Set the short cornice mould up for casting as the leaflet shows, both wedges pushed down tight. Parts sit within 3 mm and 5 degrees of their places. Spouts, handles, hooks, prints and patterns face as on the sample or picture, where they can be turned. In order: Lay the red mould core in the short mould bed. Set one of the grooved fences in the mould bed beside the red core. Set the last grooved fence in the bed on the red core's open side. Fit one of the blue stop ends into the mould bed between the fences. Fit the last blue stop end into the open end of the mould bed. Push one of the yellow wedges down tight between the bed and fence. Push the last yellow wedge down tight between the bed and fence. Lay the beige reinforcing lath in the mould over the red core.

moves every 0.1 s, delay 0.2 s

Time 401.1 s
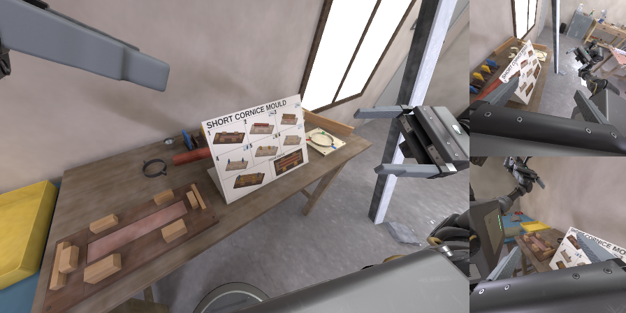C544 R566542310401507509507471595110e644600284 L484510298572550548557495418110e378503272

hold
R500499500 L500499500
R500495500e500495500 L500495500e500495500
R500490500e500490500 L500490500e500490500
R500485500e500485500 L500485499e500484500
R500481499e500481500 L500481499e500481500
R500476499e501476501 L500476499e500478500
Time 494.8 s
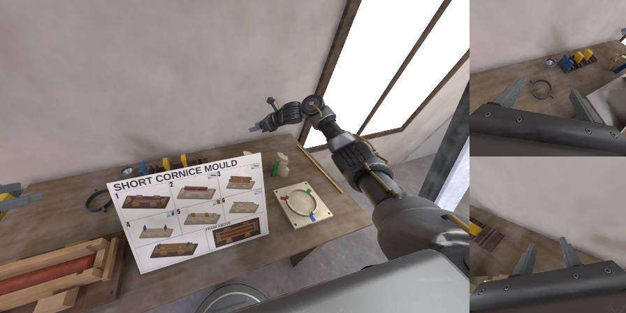C544 R529612422436562546558500581046e598585337 L363595320532557576592500461090e348551204

L526506533501520500500
L526507532501520500500
L526507532501520499500
L526508532501521499500e506505560
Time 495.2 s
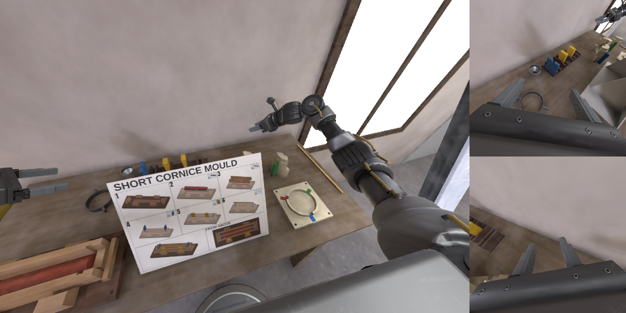C544 R529612421436562546558500581046e598585337 L373597333552556564577500437090e347557224

L527509532500521499500
L528510533500521500500
L531513535500520500500
L534516538501518499500
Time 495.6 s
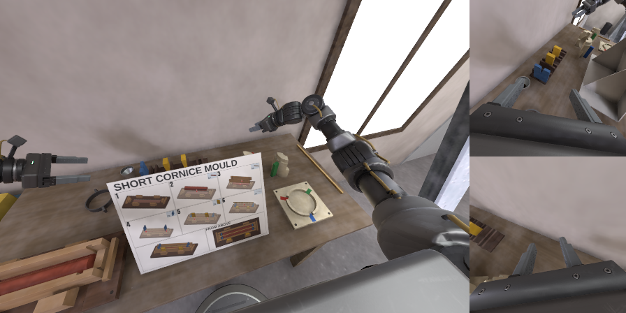C544 R529612422436562546558500581046e598585337 L384601346570554547556500417090e351558249

L535519539501515499500
L533522538501512500500
L528525531500507500500
L522525522500503500500
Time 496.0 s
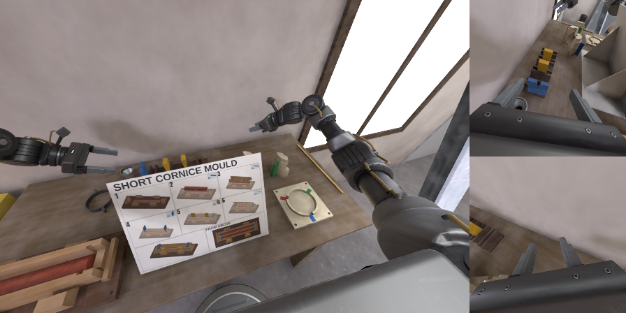C544 R529612421436562546558500581046e598585336 L397608360579553531536500407090e364557277

L513521511500501500500
L507513505
L502507501
L502503500
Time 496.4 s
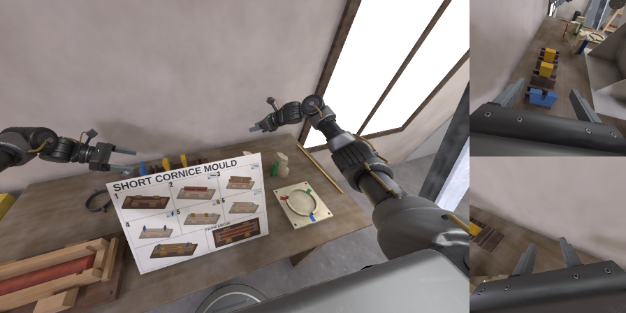C544 R529612421436562546558500581046e598585336 L403616367580553528533500406090e371561285

L501501500
hold
hold
hold
L501502500
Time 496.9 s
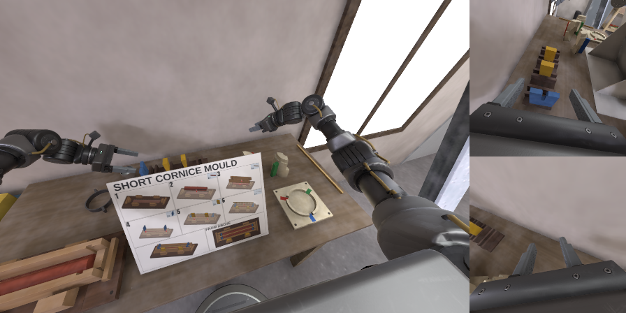C544 R529612421436562546558500581046e598585337 L404617367580553528533500406090e371562285

L502506501
L504512502
L506517503
L506519503
L506518502
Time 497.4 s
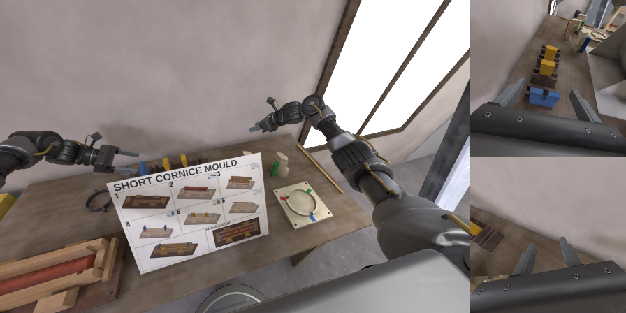C544 R529612422436562546558500581046e598585337 L405620367580553528533500406090e372564286

L505513501
L504509501
L502504501
hold
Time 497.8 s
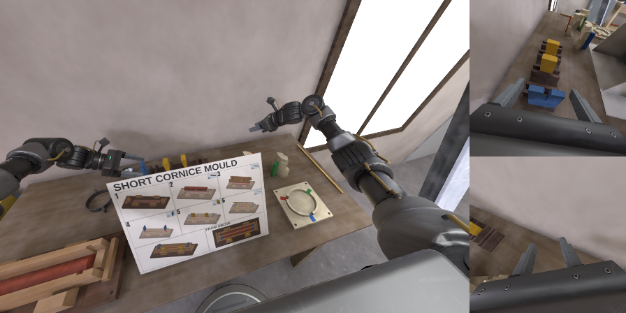C544 R529612421436562546558500581046e598585336 L407627368580553528533500406090e374567288

hold
hold
L500500500499500500460
L500500500499500500460
L500499500500500500460
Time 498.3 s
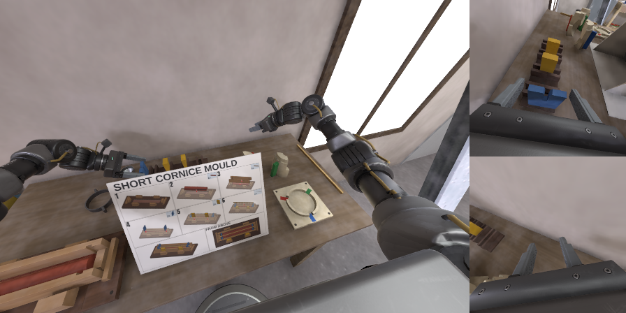C544 R529612422436562546558500581046e598585337 L407627368580553528533500406085e374568288

L500499500500500500460
L500499499500500500490
L500500500500500500490
L500497500500500500490
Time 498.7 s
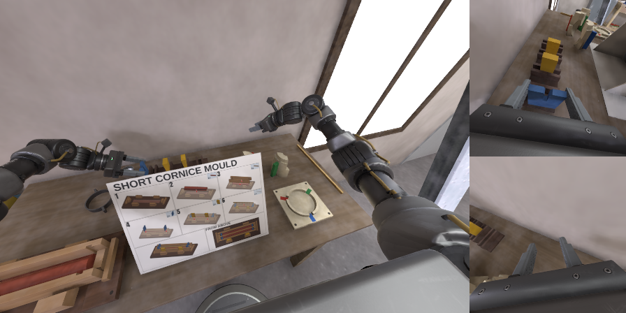C544 R529612421436562546558500581046e598585336 L407627368580553528533500406067e374567288

L500493500
L500484500
L500475499
L500466494
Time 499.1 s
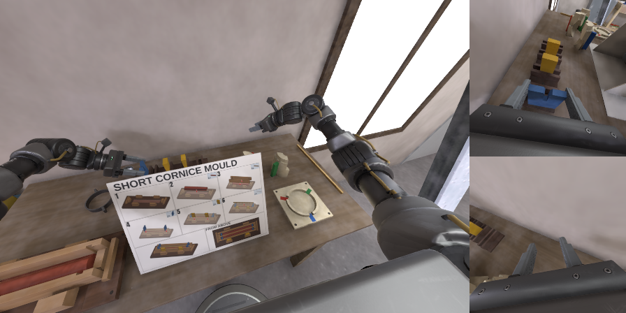C544 R529612421436562546558500581046e598585336 L407625368580553528534499406067e373566287

L499461485
L497459473
L496462460500501500500
L495465451
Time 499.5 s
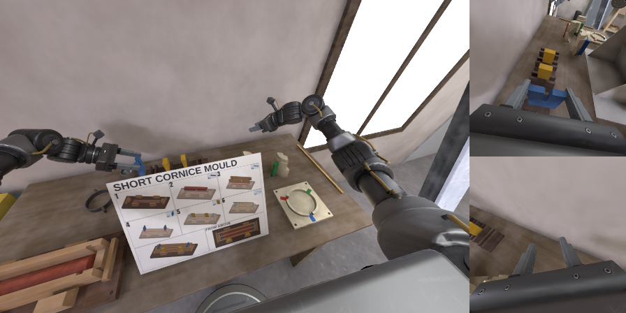C544 R529612421436562546558500581046e598585336 L407613365580553528534500406067e366560279

L494469446
L494473444500501499500
L495478443500502499500
L495481442
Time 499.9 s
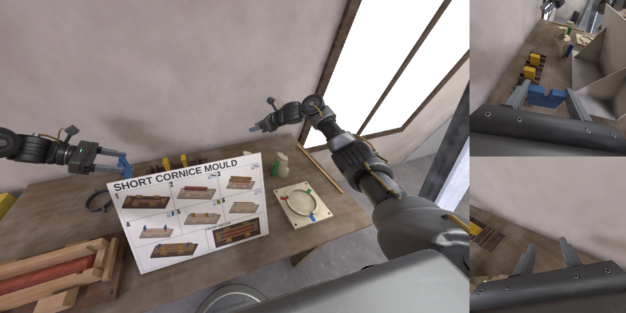C544 R529612422436561546558500581046e598585337 L405599346580554528533500406067e354557259

L495484441
L496487440499502500500
L498492439
L499497439500502499500
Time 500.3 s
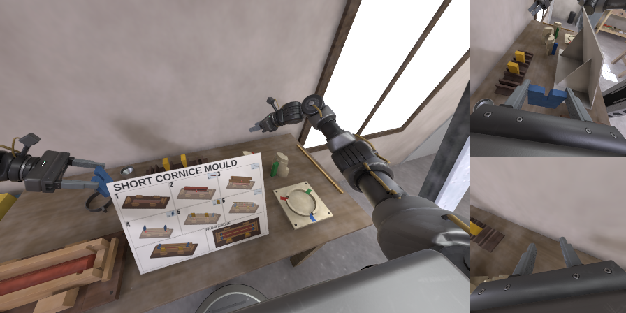C544 R529612421436562546558500581046e598585336 L403592324580553528532500405067e348555236

L500503439500502499500
L501510441
L503518443
L503525453
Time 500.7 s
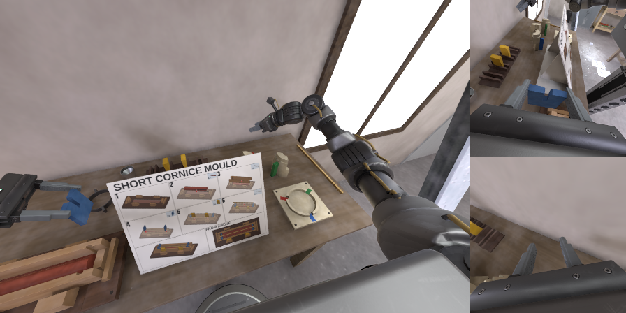C544 R529612422436561546558500581046e598585337 L403591301581553526530500405067e347553213

L503528468
L502526482
L501520493
L500512499
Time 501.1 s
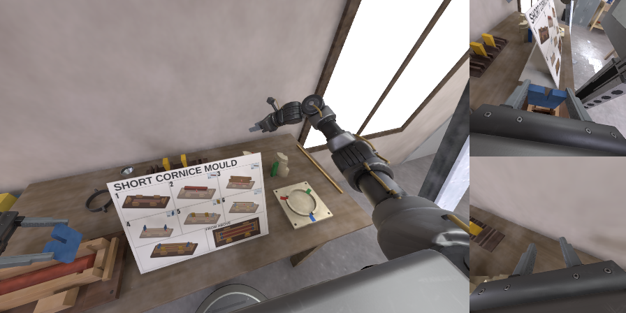C544 R529612422436561546558500581046e598585337 L404601284581553525530500405067e349551201

L500506500
hold
hold
hold
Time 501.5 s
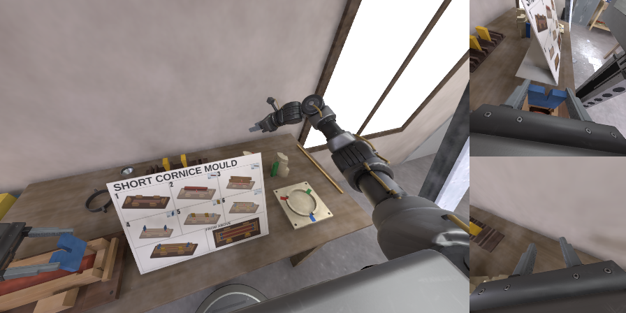C544 R529612421436562546558500581046e598585337 L404605283581553525530500405067e349551201

hold
L499504500500501500500
L499508500
L499511500499501500500
L499513500499501500500
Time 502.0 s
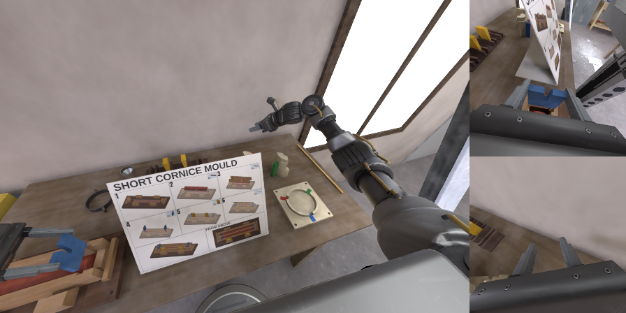C544 R529612422436562546558500581046e598585337 L404606283581553525529500404067e349552201

L500514500
L500515500
L500518500
L500521500
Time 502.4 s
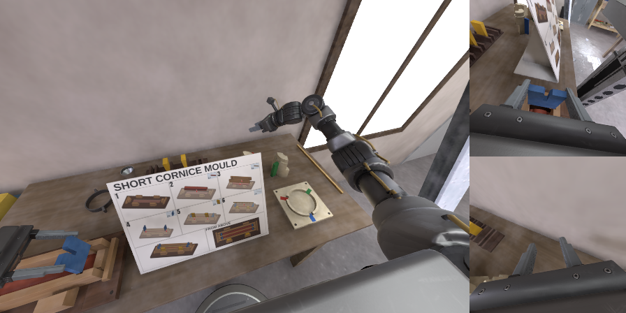C544 R529612421436562546558500581046e598585336 L403612283581553523528499404067e348553204

L500521500
L500518500
L500515499
L500511499
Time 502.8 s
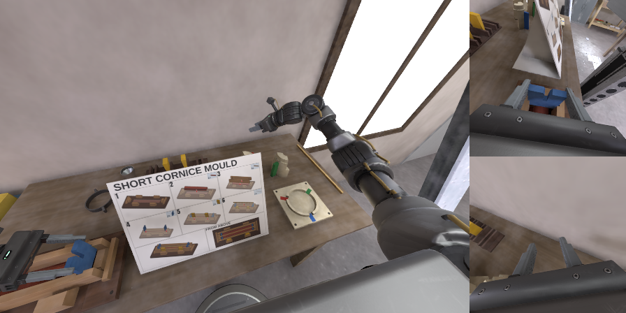C544 R529612421436562546558500581046e598585336 L403620283581553523528499404067e348555206

L500508500
L500506500
hold
hold
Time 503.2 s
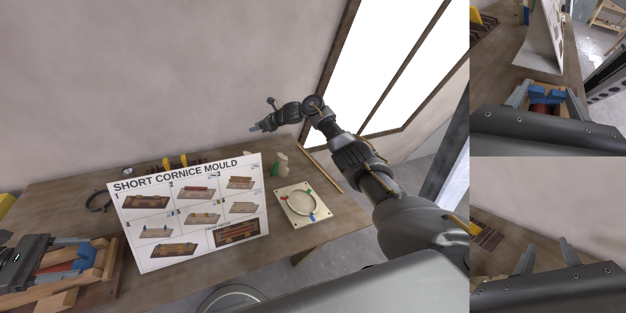C544 R529612422436562546558500581046e598585337 L403624283581553523528499404067e348556207

L500501500500500500515
hold
hold
hold
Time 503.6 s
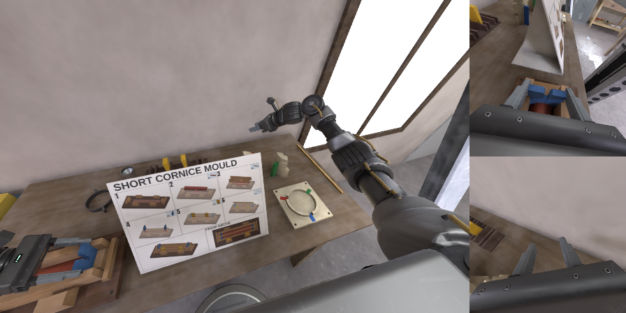C544 R529612421436562546558500581046e598585337 L403624283581553523528499404082e348556207

hold
L499495499
L497490499
L493482498
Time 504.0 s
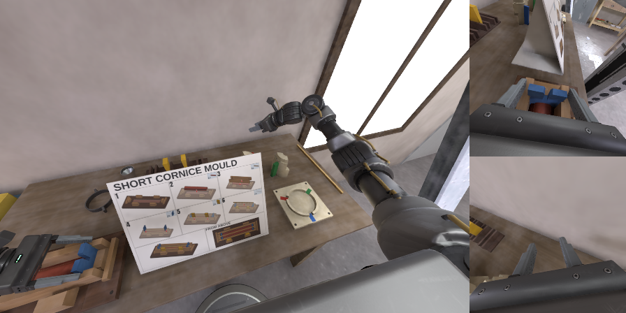C544 R529612421436562546558500581046e598585336 L403623283581553523528499404082e348556207

L491475499
L492468506
L496466517
L501468532
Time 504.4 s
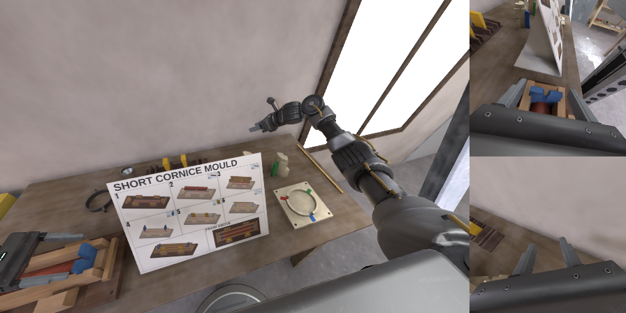C544 R529612422436561546558500581046e598585337 L400613284581553524528499404082e348553205

L506473544499500501500
L512481552e496507547
L516489555500500502500
L519496556500500502500
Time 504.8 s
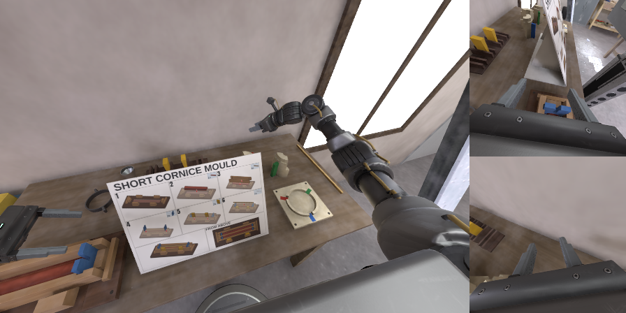C544 R529612422436562546558500581046e598585337 L402604298581554523528499404082e347556217

L521501555500499502500
L522504555500499502500
L523505553500499503500
L525506553
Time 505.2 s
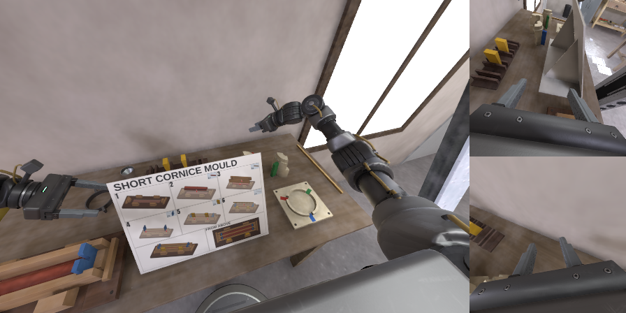C544 R529612421436562546558500581046e598585336 L410604320579556523528499404082e348558239

L526506552500499502500
L527506552499499502500
L527506552499499503500
L527508552
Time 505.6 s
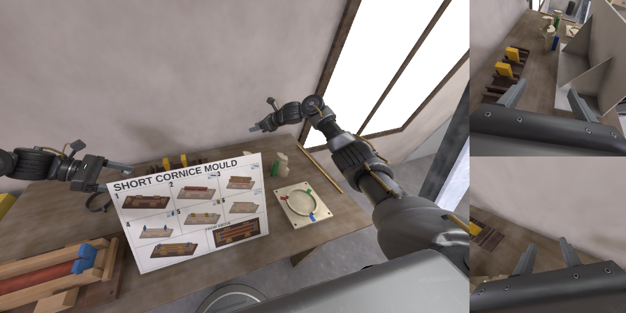C544 R529612421436562546558500581046e598585337 L420606341578559523529499404082e355560261

L528509551500500502500
L529509551500500502500
L529509550500499503500
L529512548
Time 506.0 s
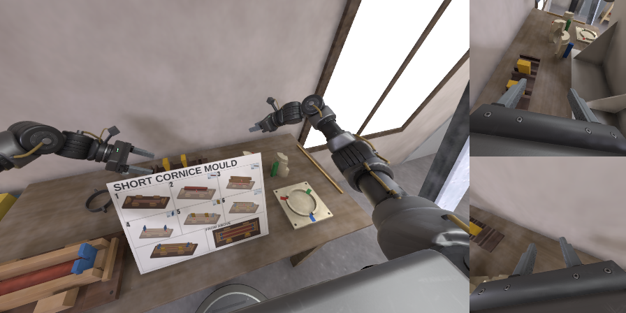C544 R529612421436562546558500581046e598585337 L432609363576561522529499404082e368560282

L528515544500499502500
L525518536
L520519526
L512517515
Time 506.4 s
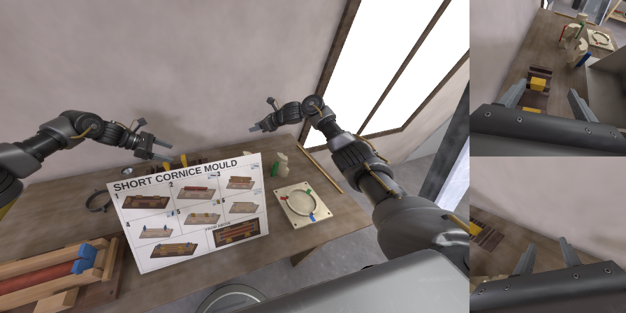C544 R529612421436562546558500581046e598585336 L443615379574563522529499404082e385560299

L506512507
L501507502
L501504500
hold
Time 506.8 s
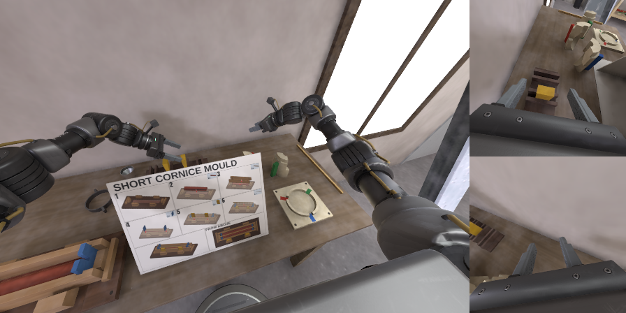C544 R529612421436562546558500581046e598585337 L445620382574563522530499404082e391562303

hold
hold
hold
L501504500501500500480
L503509500
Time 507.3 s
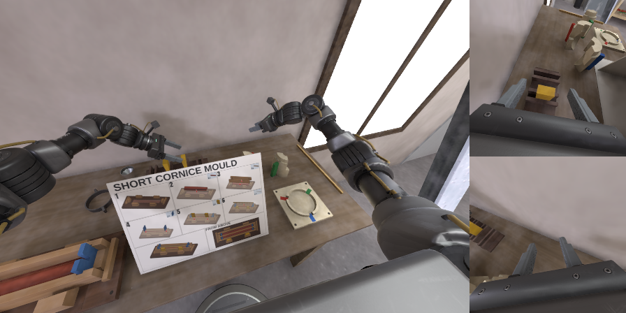C544 R529612421436562546558500581046e598585337 L446620382574563523530499404082e391563303

L506516501
L508519502
L507518502
L505513501
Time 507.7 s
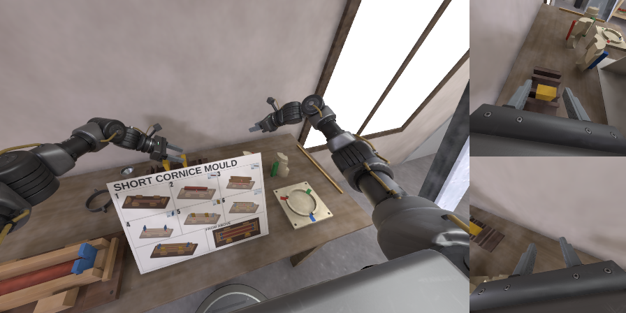C544 R529612421436562546558500581046e598585336 L448626383574563523529500404062e393566303

L502507500
hold
L500500500
hold
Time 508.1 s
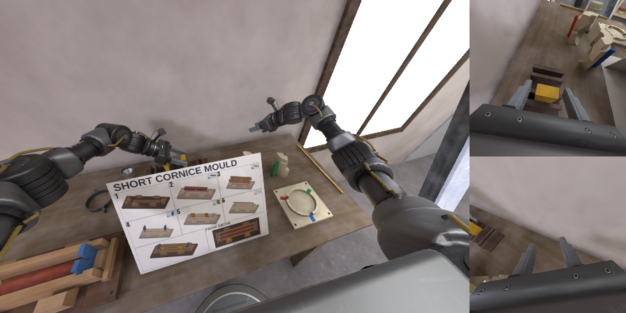C544 R529612421436562546558500581046e598585337 L449629383574563523530500404062e394568304

hold
L500500500500500500460
L500500500500500500460
L500500500500500500460
L500499500500500500460
L500499500500500500460
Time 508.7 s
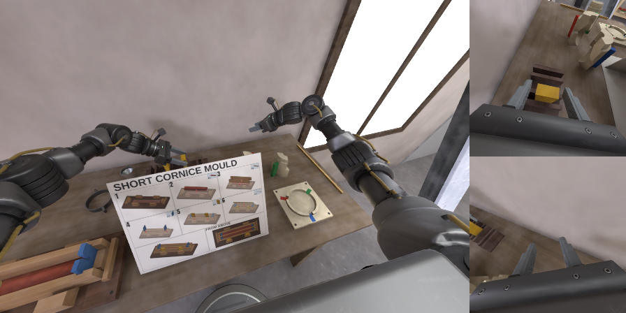C544 R529612421436562546558500581046e598585337 L449629383574563523530500404050e395568304

L500499500500500500490
L500497499500500500490
L500493499500500500490
L499485500
